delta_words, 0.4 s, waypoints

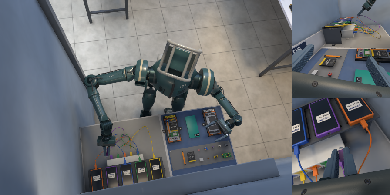R -181 1508 137, -1 67 -74, -100 -1 1, 11. L 523 1515 276, -90 7 -44, -39 35 85, 110. Base. Camera 2515, 5 94 33, 100 -5 0

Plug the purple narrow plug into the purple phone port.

R right 20 down 19 near 42 ccw 10 close 11 L right 0 B500500500
